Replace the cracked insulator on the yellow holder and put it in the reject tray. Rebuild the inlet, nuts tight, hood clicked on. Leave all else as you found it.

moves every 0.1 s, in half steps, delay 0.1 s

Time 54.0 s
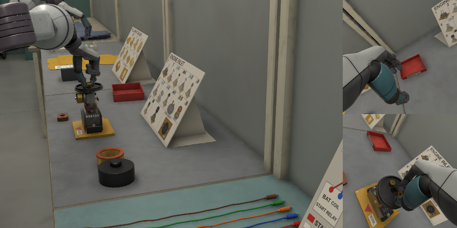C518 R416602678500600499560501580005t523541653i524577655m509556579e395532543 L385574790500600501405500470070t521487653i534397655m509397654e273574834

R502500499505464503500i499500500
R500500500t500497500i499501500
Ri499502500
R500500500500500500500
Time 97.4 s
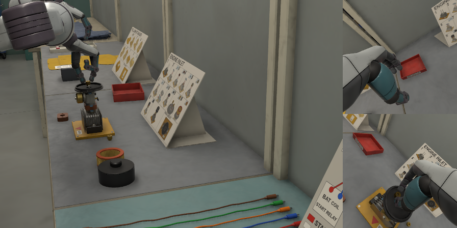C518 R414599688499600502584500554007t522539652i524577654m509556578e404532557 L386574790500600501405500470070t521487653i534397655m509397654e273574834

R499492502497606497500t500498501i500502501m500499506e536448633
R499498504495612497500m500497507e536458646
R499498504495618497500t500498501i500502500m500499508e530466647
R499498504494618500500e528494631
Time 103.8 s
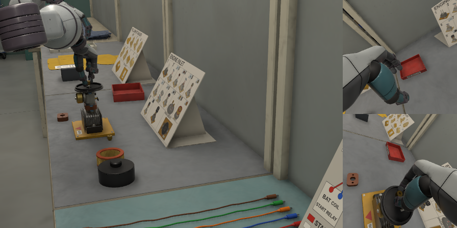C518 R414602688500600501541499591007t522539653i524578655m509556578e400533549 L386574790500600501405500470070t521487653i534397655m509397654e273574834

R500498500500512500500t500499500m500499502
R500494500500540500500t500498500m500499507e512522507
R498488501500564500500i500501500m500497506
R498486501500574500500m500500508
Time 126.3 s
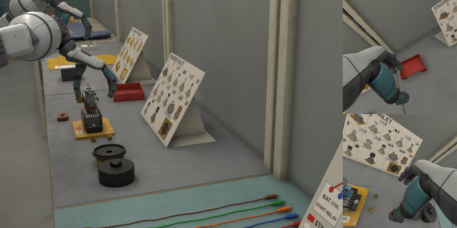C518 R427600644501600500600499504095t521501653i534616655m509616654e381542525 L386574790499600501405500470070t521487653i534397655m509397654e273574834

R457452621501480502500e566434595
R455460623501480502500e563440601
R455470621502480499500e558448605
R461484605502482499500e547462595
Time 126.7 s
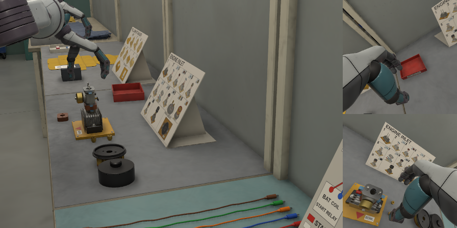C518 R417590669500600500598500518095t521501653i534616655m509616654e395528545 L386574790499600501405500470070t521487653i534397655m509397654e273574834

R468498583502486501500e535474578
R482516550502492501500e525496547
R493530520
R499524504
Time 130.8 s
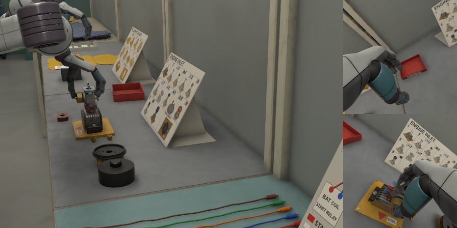C518 R411614684500600501596500527072t522513654i533604654m509606655e409534565 L386574790500600501405500470070t521487653i534397655m509397654e273574834

hold
hold
hold
R500480500
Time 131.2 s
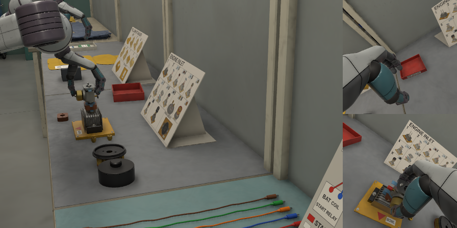C518 R411612684500600501596500527072t522513654i534605654m509606654e409533565 L386574790500600501405500470070t521487653i534397655m509397654e273574834

R500462500
R500442500e486464493
R499430498
R501422498
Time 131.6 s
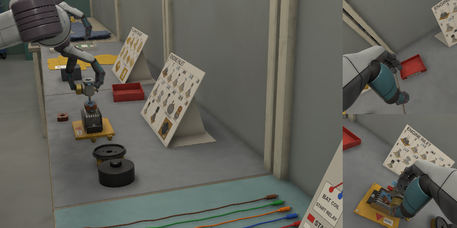C518 R411603684500600501596500527073t522513654i534605654m509605654e407529564 L386574790500600501405500470070t521487653i534397655m509397654e273574834

R504428491
R513442470
R522458443e461502428
R532484409e445526399
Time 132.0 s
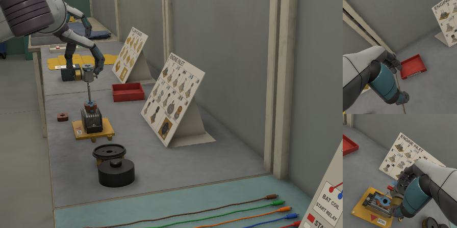C518 R413590680500600501596500527073t522513654i534605654m509605654e403524559 L386574790500600501405500470070t521487653i534397655m509397654e273574834

R539508389e434550381
R541540386e433570383
R539564395500500500500e435576399
R535590410t500521498i499488500e442576418
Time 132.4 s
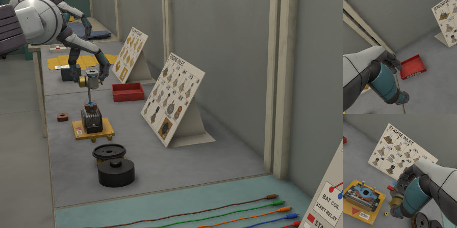C518 R421594658500600501596499527073t522513654i534605654m509605654e390533536 L386574790500600501405500470070t521487653i534397655m509397654e273574834

R529600422e446570433
R527606427e448566443
R525606428e445556446
R525606428
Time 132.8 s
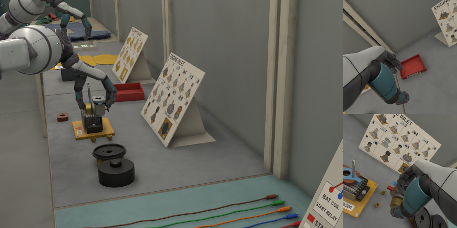C518 R428615641500600501596500527072t521513654i534605655m509605654e378549521 L386574790500600501405500470070t521487653i534397655m509397654e273574834

R524604434500500500500
R517590454
R507578478
R502556493
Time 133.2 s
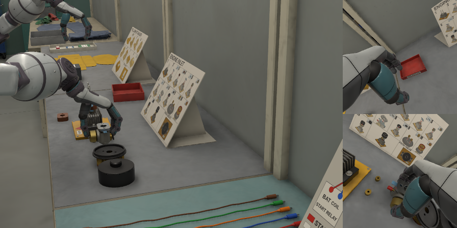C518 R432636629500600501596500527072t521513654i534605655m509605654e369558514 L386574790500600501405500470070t521487653i534397655m509397654e273574834

R500536500
R499516502
hold
hold
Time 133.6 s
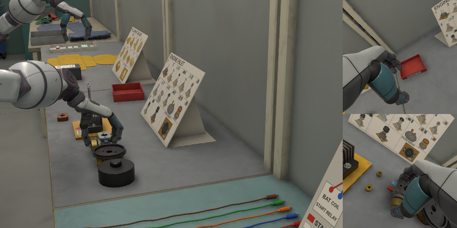C518 R433642629500600501596499527072t521512653i534605655m508605654e369560514 L386574790500600501405500470070t521487653i534397655m509397654e273574834

hold
R500502500t501516499i499491500m501492499
R500498500t500505500i500497500m500497500
Rt500499500i500501500m500501500
hold
Ri500501500m500501500
Rt500499500i500501500m500501500
Rt500498500i500503500m500503500
Rt500495500i500505500m500505500
Ri500503500m500503500
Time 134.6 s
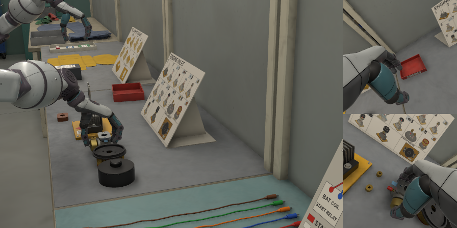C518 R433642629500600501596500527078t521509653i534607655m509608654e369560514 L386574790500600501405500470070t521487653i534397655m509397654e273574834

R500498500t500498500m500501500
R500486500e497492497
R500470500e495490495
R500444500e492484494
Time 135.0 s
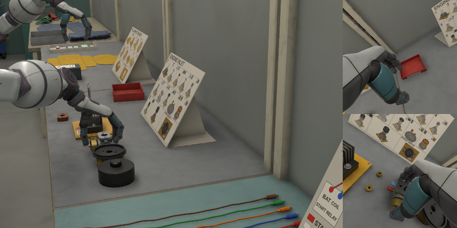C518 R433641629500600501596500527085t521506653i534610655m509611654e369560514 L386574790500600501405500470070t521487653i534397655m509397654e273574834

R498422507500506500500e496480499
R494406524500522500500e525468518
R487410545500540500500
R482414565498556501500
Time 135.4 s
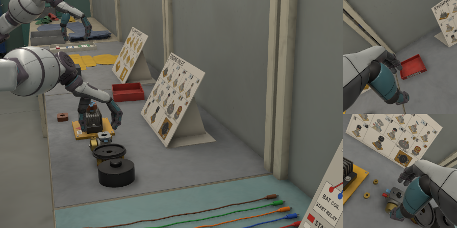C518 R432626631500600501598499520085t521506653i534610655m509611654e370556514 L386574790500600501405500470070t521487653i534397655m509397654e273574834

R480416575498568501500
R479418580496572501500
R477418580496572501500
R474424583496572499500e600422662
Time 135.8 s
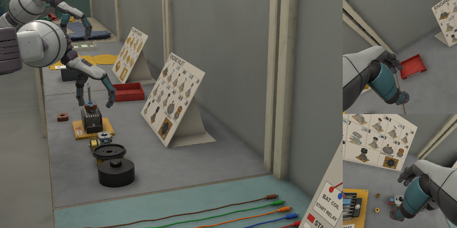C518 R428609645501600502597500475085t521506653i534610655m509611654e391543535 L386574790499600501405500470070t521487653i534397655m509397654e273574834

R471434588496572499500e585428670
R471446594496572501500e569436672
R470462601496572501500e551434675
R469476605496572501500e530424674
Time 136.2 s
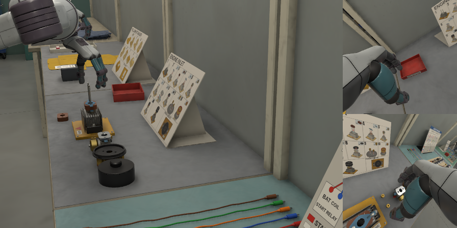C518 R422595662501600502572500430085t521506653i534610655m509611654e409529568 L386574790499600501405500470070t521487653i534397655m509397654e273574834

R471492596498564501500e510424652
R477504578498550501500e494430621
R485520547501532502500e486444582
R493530520501514502500e485458547
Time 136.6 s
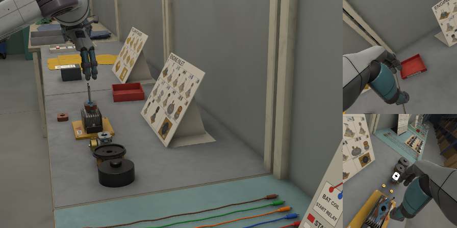C518 R416593681501600500534499406085t521506653i534610655m509611654e412514599 L386574790499600501405500470070t521487653i534397655m509397654e273574834

R499524504e491478521
hold
R500502500500500500500
hold
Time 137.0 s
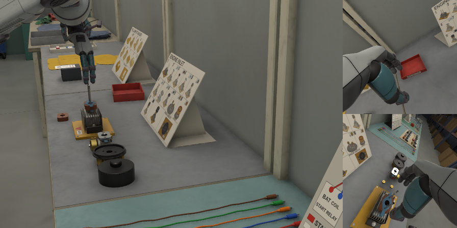C518 R415597684501600500528499404085t521506653i534610655m509611654e410508605 L386574790500600501405500470070t521487653i534397655m509397654e273574834

hold
Rt501499500i499502500m500496499
Rt500493501i495508501m499475491
Rt500486500i492514500m498455471
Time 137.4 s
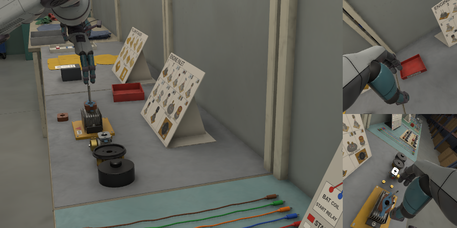C518 R415597684501600499527499404084t521506653i534611655m509610654e410508605 L386574790500600501405500470070t521487653i534397655m509397654e273574834

Rt500484498i492515498m499453454
Rt500488497i492510497m501471451
hold
Rm501499487
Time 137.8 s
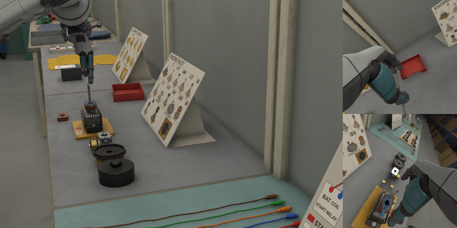C518 R415597684501600499527499404083t521489652i524628653m508557607e410508605 L386574790500600501405500470070t521487653i534397655m509397654e273574834

Rt501499500m501499496
hold
R500506500t501507502i500494502
R500518500t500507502
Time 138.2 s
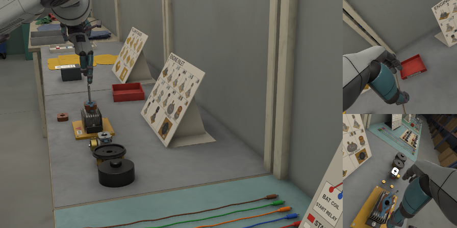C518 R415597684501600499527499404085t521486652i522629653m509554593e410508605 L386574790500600501405500470070t521487653i534397655m509397654e273574834

R500542500
R502574499
R502590499e521542517
R500590500e520542520
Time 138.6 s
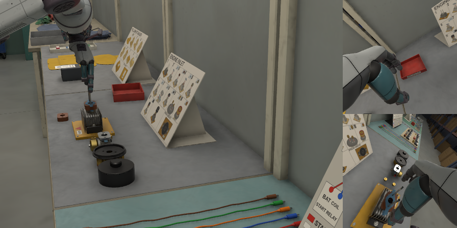C518 R415609684501600499527499404076t521493653i522624655m509554593e412513607 L385574790500600501405500470070t521487653i534397655m509397654e273574834

R498572501i500499500e516536514
R498550499t500503501i500495501m500500499e512528505
R499526498t500500499i500499500m500501500e505512503
R500512500t500501500i500499500
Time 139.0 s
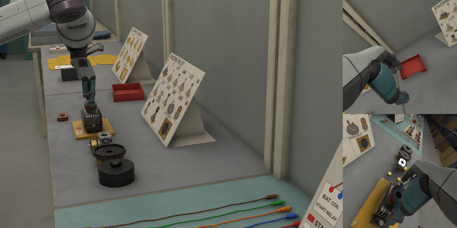C518 R415622684501600499527499404073t521494654i522621655m509554593e416521610 L386574790500600501405500470070t521487653i534397655m509397654e273574834

Rt500503501i500497501m500500499
R500500500t499500500i499500500m500499500
Rt500500499i500501499
Rt500499499m500500501
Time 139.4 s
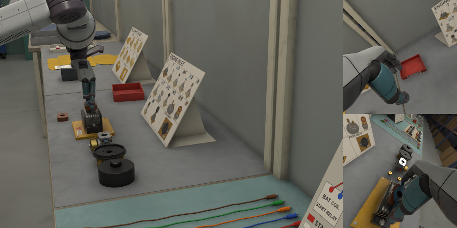C518 R415623684501600499527499404071t521495654i521620655m509554593e416521611 L386574790500600501405500470070t521487653i534397655m509397654e273574834

Rt500498499
Rt500502500i500497500
Rt500505500i500493500
hold
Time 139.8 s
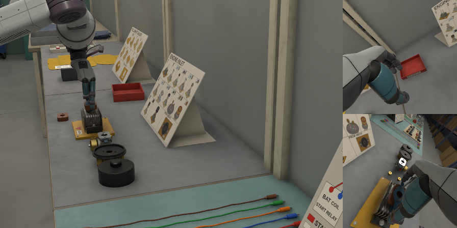C518 R415623684501600500527499404071t521496653i522619654m509554593e416521611 L386574790500600501405500470070t521487653i534397655m509397654e273574834

Rt500505500i500495500
Rt500501500i500498500
Rt500503501i500494501m500500498
Rt500507501i500491501m500499496
Rt500509501i500489501
R501500502m500500496
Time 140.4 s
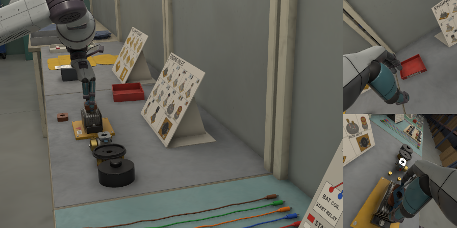C518 R415623684501600500527499404063t522501654i521614654m509554591e416521611 L386574790500600501405500470070t521487653i534397655m509397654e273574834

Ri501489501m500500496
Rm500500496
Rm500500496
Rm500500496
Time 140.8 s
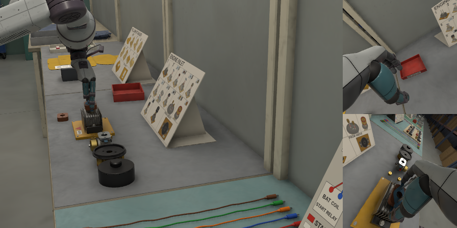C518 R415623684501600500527499404062t521502654i521613655m509554586e416521611 L386574790500600501405500470070t521487653i534397655m509397654e273574834

hold
Rm500500496
hold
R500490500
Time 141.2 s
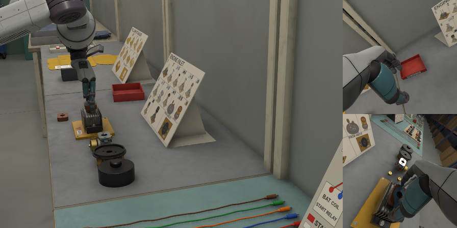C518 R415623684501600500527499404062t521502654i521613655m509554582e416521611 L386574790500600501405500470070t521487653i534397655m509397654e273574834

R500480500m500502499
R501482502
hold
R501498502
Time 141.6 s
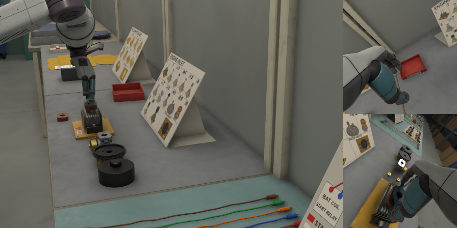C518 R415620684501600500527499404063t521502654i522613655m509555579e416520610 L386574790500600501405500470070t521487653i534397655m509397654e273574834

hold
R500496500
R500484500
R501470502
R501456502
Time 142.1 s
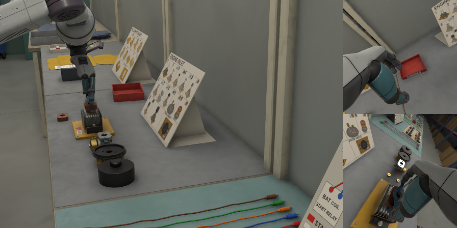C518 R415618684501600500527499404063t521502654i522613655m509556579e415519609 L386574790500600501405500470070t521487653i534397655m509397654e273574834

R501448502
R501442502e485466489
R501442502e483462490 L500500500t500501500i500498500m500498500
R498442501500498500500 L503502487500506500500t500505500i500495500m500495500
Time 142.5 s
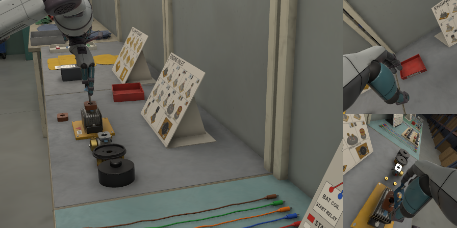C518 R415607684501600500527499404063t521502654i521613655m509556579e413514607 L386574790500600501405500470070t521487653i534397655m509397654e273574834

R499444498 L510506466500514500500t500508500i500492500m500492500
R504448484500494500500 L520512435500528500500
R509454465500488500500 L527516406500542500500
R517470430501478502500 L534520384500550500500
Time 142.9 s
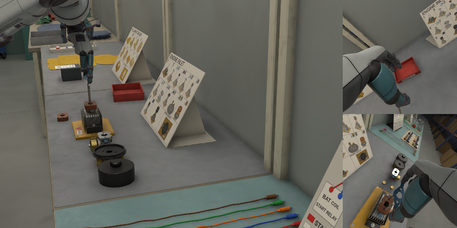C518 R415596682501600500531500405063t521501654i522612655m509556579e410508603 L388576780500600501401500484085t521495653i534389655m509389654e278576834

R523484397501468502500e474500375 L535520373500554500500
R528494377500460500500e464512346 L536518369498556501500
R529494371500456500500e451522335 L537518371498556501500
R525494374500458500500e442538331 L534520377498554501500
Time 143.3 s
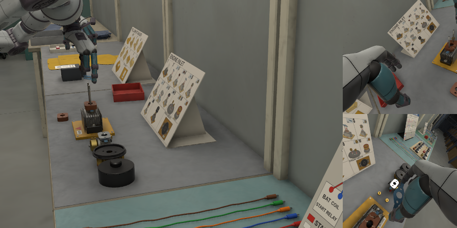C518 R421592661501600500553500415063t521501654i522612655m509556579e404508579 L396580754500600501403500524086t521495653i534389655m509389654e297584830

R525494380500460500500e431546338 L534522382498552501500
R526496384499460498500e423560344 L533520386498548499500
R524496386499460498500e412570349 L531518389498548499500
R525496388499462498500e403580356 L532518391500548500500
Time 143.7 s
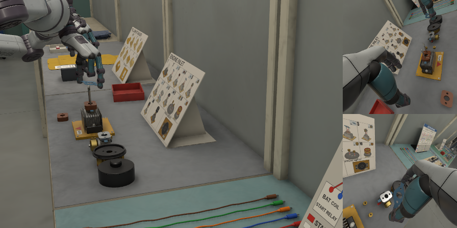C518 R426591635500600500576500435063t521501654i522612655m509556579e390518545 L403584729500600501418500558086t521495653i534389655m509389654e319592821

R523496391502464499500e396592370 L532518391500546500500
R524498393502464499500 L530518393498546501500
R524498395502464499500 L532518391498548499500
R523496399499464498500 L533518388498548499500
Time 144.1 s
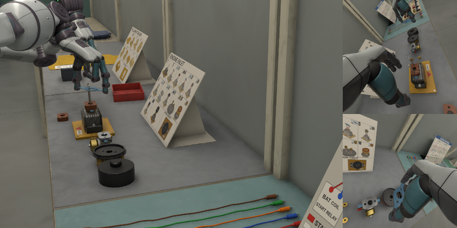C518 R431590612500600501591500458063t521501654i522612655m509556579e369536517 L409588706500600501443499582086t521495653i534389655m509389654e339596808

R520496416499472498500 L529524397498544501500
R514500441500482500500t501509501i500491501m500500499 L524530415500538500500e558512437
R507500471500490500500 L516536448499524498500
L509538477498510499500
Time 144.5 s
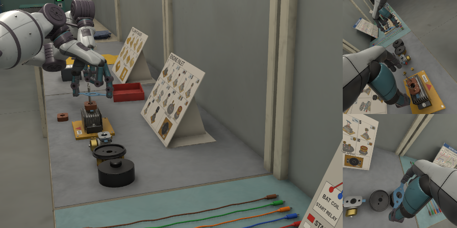C518 R435589596500600500597500475063t521501654i521612655m509556579e352555505 L415593686501600501471499596086t521495653i534389655m509389654e356600792

R499498502 L501526496498502501500
hold
L500500500
hold
